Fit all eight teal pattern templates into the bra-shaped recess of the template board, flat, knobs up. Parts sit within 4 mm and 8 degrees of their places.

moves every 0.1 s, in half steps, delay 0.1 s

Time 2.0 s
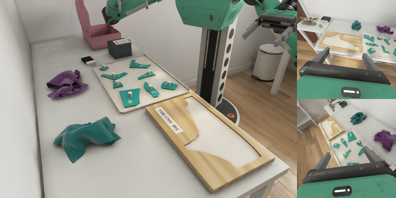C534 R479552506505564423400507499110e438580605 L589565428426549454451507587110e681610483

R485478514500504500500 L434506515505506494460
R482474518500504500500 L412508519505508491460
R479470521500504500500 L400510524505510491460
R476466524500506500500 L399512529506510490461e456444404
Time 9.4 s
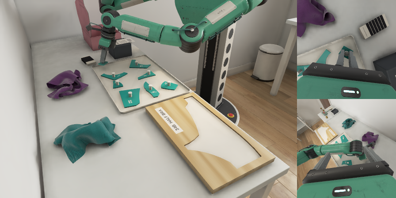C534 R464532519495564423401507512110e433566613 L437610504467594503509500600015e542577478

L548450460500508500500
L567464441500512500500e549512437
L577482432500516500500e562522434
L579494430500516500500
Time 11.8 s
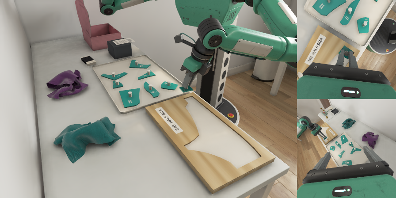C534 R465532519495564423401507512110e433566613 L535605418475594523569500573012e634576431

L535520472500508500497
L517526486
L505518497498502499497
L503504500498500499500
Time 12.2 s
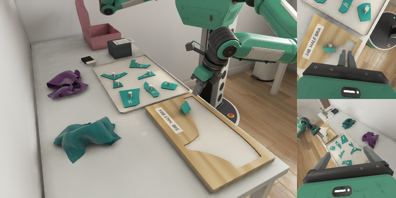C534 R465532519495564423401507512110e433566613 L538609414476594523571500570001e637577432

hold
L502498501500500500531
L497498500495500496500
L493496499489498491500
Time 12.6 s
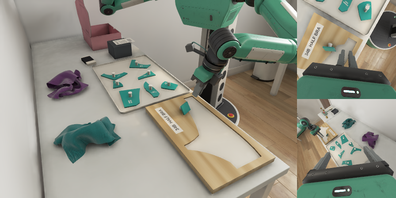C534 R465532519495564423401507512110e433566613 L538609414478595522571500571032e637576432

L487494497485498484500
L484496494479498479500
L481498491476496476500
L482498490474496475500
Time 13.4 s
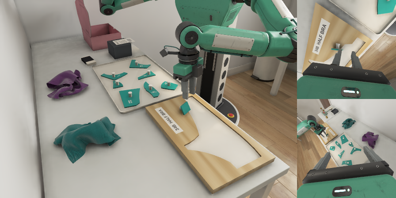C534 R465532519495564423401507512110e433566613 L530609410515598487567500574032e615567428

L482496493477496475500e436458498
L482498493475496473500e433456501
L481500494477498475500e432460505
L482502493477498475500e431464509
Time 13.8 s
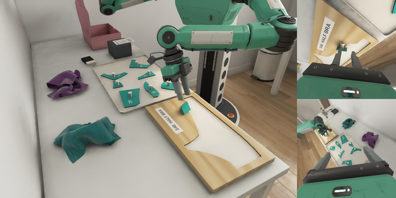C534 R465532519495564423401507512110e433566613 L526609409532591473565500576032e602557428

L484506494480498477500e436472513
L485510495482498482500e440474514
L490516497486498485500e449476514
L496522499491498489500e460488513
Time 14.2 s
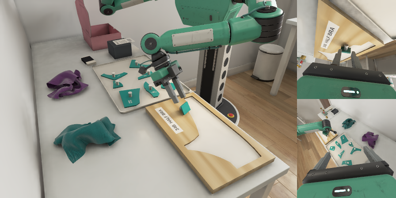C534 R465532519495564423401507512110e433566613 L523612407547579461564500577032e589551430

L500518500e478490507
L502508501498500499500e488496505
L502500501
hold
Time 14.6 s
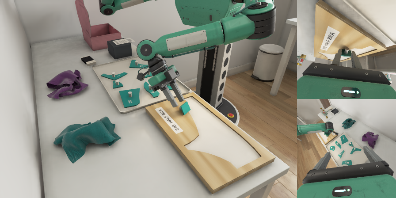C534 R465532519495564423401507512110e433565613 L522614407548578460563500577032e586550431

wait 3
L502498501
hold
hold
L502500501
L510506498500500503500
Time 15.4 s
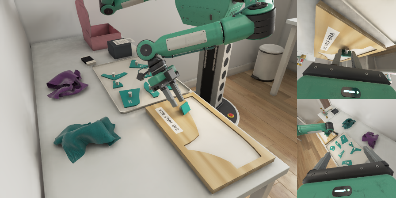C534 R465532519495564423401507512110e433565613 L522614407548578460563500577032e586550432

L517512493500498503496e511498496
L518514492502498501500e505496497
L512512492
L510510495500500500497
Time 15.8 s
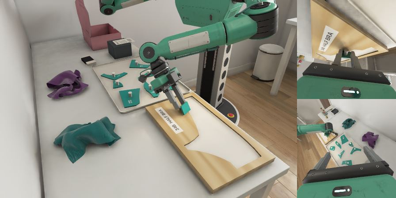C534 R465532519495564423401507512110e433566613 L525617406548579461563501578028e589550431

L507508498
L504504498
L504500498
L503500500
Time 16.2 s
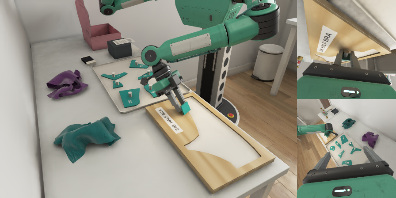C534 R465532519495564423401507512110e433566613 L526618405548579461563501578025e589550430

hold
L502498501500500500497
L502498501500500500497
L502498501500500500497
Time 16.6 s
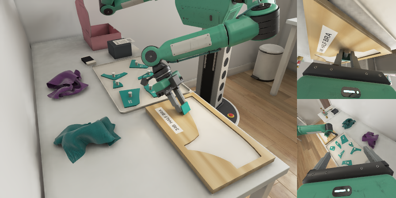C534 R465532519495564423401507512110e433566613 L526618405548579461563501578022e589550430

L502498501500500500497
L502498501500500500497
L503498500499500502497
L503498500500500503497
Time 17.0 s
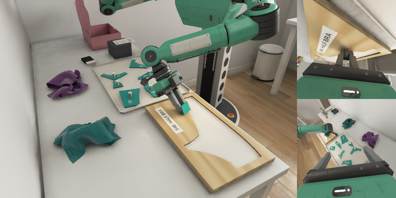C534 R465532519495564423401507512110e433566613 L526618405548579461563501578016e589550430

L502498501502500501497
L502498501
L502498501500500500497
L503498500500500500497
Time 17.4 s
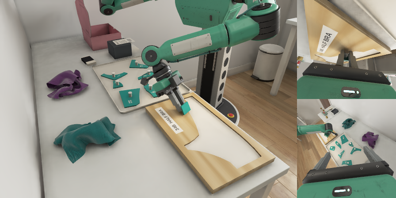C534 R465532519495564423401507512110e433566613 L526618405547579461563501578015e589550430

L503492500500500500497
L502486501500500500497
L502484501500500500497
L503484503500500500497e494486500
L502490501500500500497e493488502
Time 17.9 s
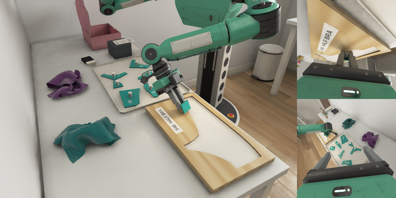C534 R465532519495564423401507512110e433566613 L526616405547579461563500578015e590548430

L503496500500500500497e493496502
L503498500
L502498501499500502497
L502498501499500502497
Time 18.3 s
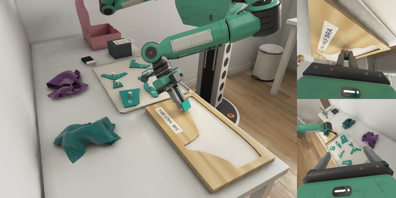C534 R465532519495564423401507512110e433566613 L526615405547579461563500578015e589547430

hold
L503498500500500500497
L500496500506498505497
L500496500512494510500
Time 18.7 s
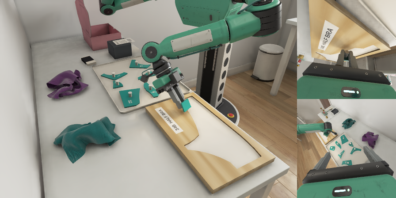C534 R465532519495564423401507512110e433566613 L525615405546580462562501578015e590547430

L500496500516490519497
L498494499517488523497
L498492499519486527500
L498494499519486527500
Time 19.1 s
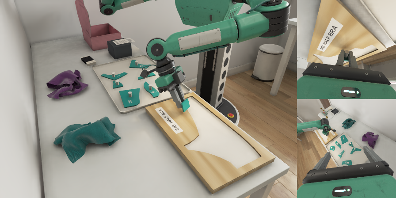C534 R465532519495564423401507512110e433566613 L525614404534591477555500583015e597548428

L497494500518488528500
L497496500516488527500
L497496500516486527500
L496494499515486529500
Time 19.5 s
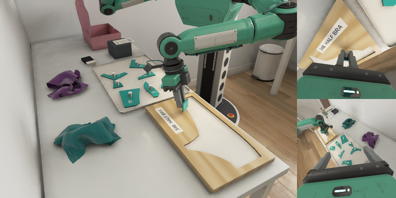C534 R465532519495564423401507512110e433566613 L524613404513599493545500589015e606550426

L497494500514488530500
L497494500514488530500
L497494497514488530500
L497496497514488530500
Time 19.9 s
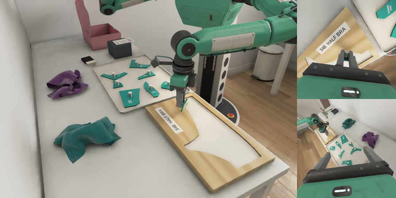C534 R465532519495564423401507512110e433566613 L523612403490599504537500593015e617553425

L497494500514486530500
L497494500511486530500
L496496499509486532500
L497496500509488532500
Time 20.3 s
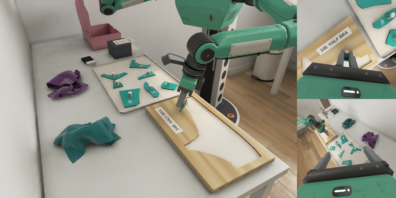C534 R465532519495564423401507512110e433566613 L522612403466594509527500596015e628557426

L497496500509488532500
L496496499508488531500
L496496499507486532500
L497498500507486532500
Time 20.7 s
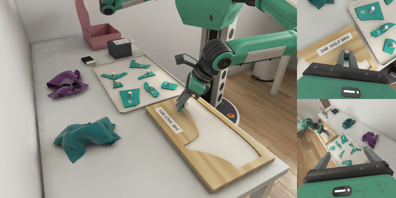C534 R465532519495564423401507512110e433566613 L521611402444582510517500599015e638562428

L498500499507488532500
L496500499505488534500
L496502499504486532500
L497502500504486532500
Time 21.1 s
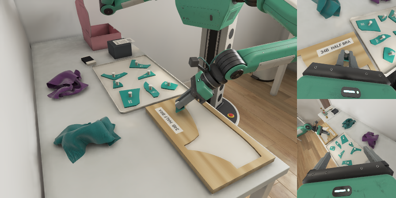C534 R465532519495564423401507512110e433566613 L520612402425566506507500600015e647567431

L497502500502488531500
L498504499501490527500
L498502499500492518500
L500500500501496511500
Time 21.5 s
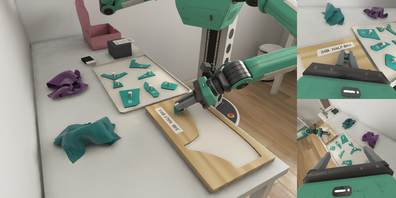C534 R465532519495564423401507512110e433566613 L519613401414551501501500600015e652572434

L500498503500498506497
L500498503499498502497
hold
hold
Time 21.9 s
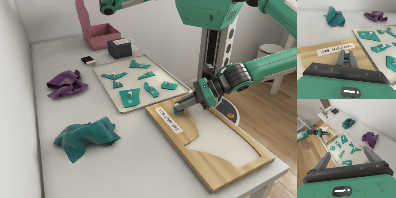C534 R465532519495564423401507512110e433566613 L519613401414550500500500600015e653573435

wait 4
L499498504
hold
hold
hold
L502504501
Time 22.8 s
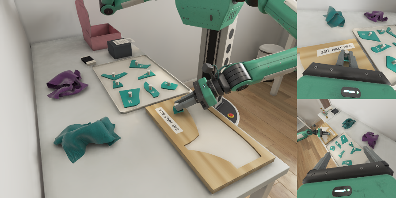C534 R465532519495564423401507512110e433566613 L519613401414550500500500600015e653573435

L502510501
L500508503
L502504501
L504504501
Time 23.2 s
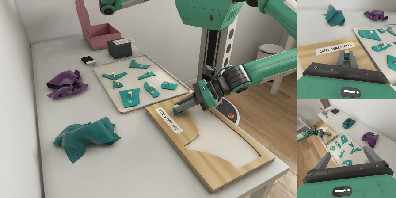C534 R465532519495564423401507512110e433566613 L519615401414550500500500600015e653574435

L507502501
L510504501
L509504502500502500500
L506502502
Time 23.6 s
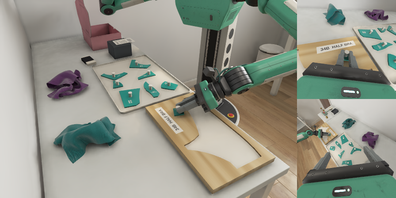C534 R465532519495564423401507512110e433566613 L521616401413550500500500600015e654574435

L504500501500500500515
hold
hold
hold
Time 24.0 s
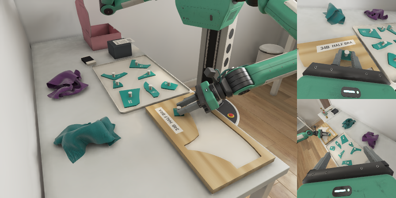C534 R465532519495564423401507512110e433566613 L521617401413550500500500600030e654575436

L500494503
L500478503500500497500
L502462501499502492500
L500464503499506483500
L499474504499508473500e471462478
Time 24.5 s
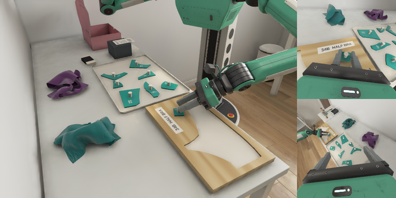C534 R465532519495564423401507512110e433566613 L521611402417556502502500600030e653570434

L499488502499508467500
L500496500497508466500
L500500503497508466500
L502502501496508468500
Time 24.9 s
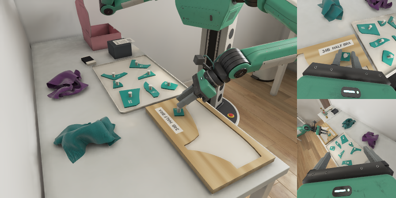C534 R465532519495564423401507512110e433566613 L521610402431573506508500600030e645563429

L502502501496508468500
L502502501495508469500
L502502501495508472500
L502500501496506478500
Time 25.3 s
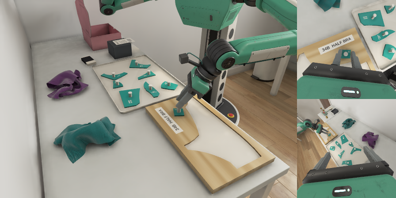C534 R465532519495564423401507512110e433566613 L521610402451587507514500599030e635560427

L502500501496504483500
L502498501498502487500
hold
L502500501500500497500
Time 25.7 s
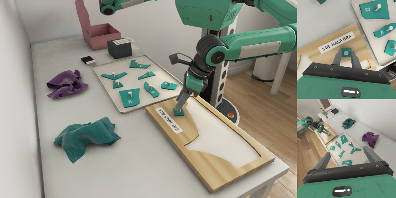C534 R465532519495564423401507512110e433566613 L521611402462592506516500599030e631558426

hold
hold
L502514504
L500528506499500502497
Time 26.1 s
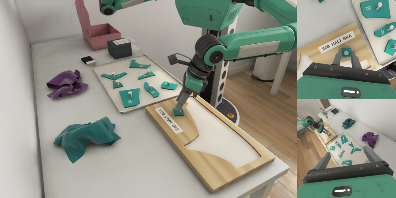C534 R465532519495564423401507512110e433566613 L521611402462592506516500599030e630558426

L502528504
L502518501500500500497
L502508501
L500504503
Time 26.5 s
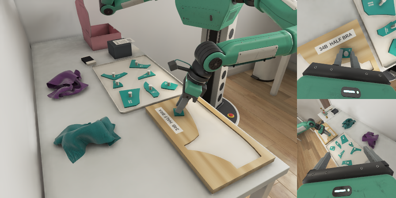C534 R465532519495564423401507512110e433566613 L521617402462592506516500599025e630560426

hold
hold
L502498501500500500497
hold
